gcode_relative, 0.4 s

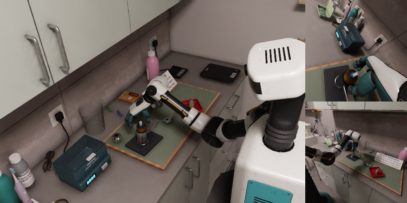R 579 -333 121, 1 0 -100, 82 57 1, 55, tips 15 12 124, 24 82 126, 6 82 125, -10 41 66, -21 39 59. Base. Camera -8 564 1022, 40 -71 -59, -89 -45 -7

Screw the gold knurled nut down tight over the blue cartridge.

G91 G1 X-5.5 Y4.0 Z-0.1 A0.0 B0.0 C0.0 S55.5
